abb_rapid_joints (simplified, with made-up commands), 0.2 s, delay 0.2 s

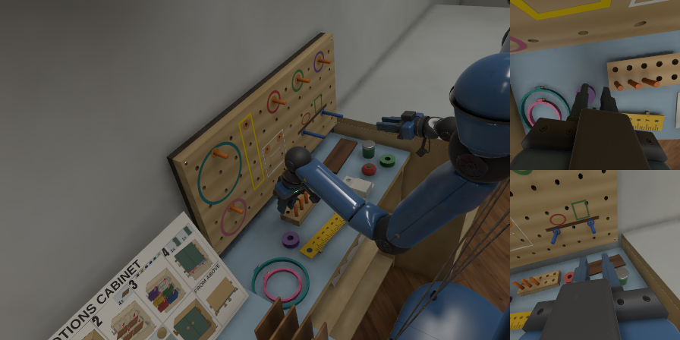R joints 5 -36 138 -6 -25 7, 428 -258 230, 96 -13 -23, -14 -99 -1, 25. L joints -11 18 96 -5 -98 -9, 590 135 118, 29 4 -96, -30 -94 -13, 25. Torso joints 664. Base. Camera 37 819 1016, 53 -56 -64, -80 -57 -17
T_ROB_R: MoveAbsJ [5.2,-36.3,138.0,-6.3,-25.4,6.7], v10, fine, tool0;
T_ROB_R: g_MoveTo 25.1;
T_ROB_L: MoveAbsJ [-11.3,18.2,95.9,-5.4,-97.7,-8.9], v10, fine, tool0;
T_ROB_L: g_MoveTo 25.1;
Set_torso [664.4];
Set_base [0.0,0.0,0.0];

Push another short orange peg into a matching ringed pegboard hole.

T_ROB_R: MoveAbsJ [5.0,-36.3,138.0,-6.5,-25.4,6.8], v10, fine, tool0;
T_ROB_L: MoveAbsJ [-14.2,28.8,80.3,-0.8,-108.1,12.2], v400, fine, tool0;
Set_base [-0.1,0.0,0.0];
